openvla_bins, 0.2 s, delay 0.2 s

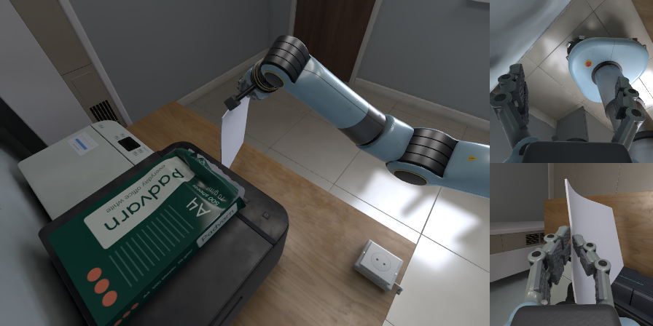R 7 -193 632, -27 -7 96, 62 75 23, 3. L 357 775 258, 4 65 76, -6 -76 65, 104. Camera 1471, -4 -65 -76

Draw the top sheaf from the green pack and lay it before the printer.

137 151 141 129 131 133 1 128 128 128 128 128 128 255
